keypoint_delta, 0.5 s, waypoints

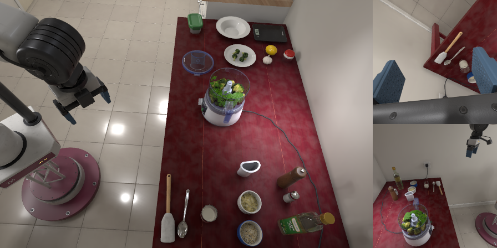R -245 494 330, 0 100 0, 74 0 67, 94. Camera 957, 4 87 50, 100 -4 0

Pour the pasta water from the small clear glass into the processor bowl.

R577580477517498481517498481
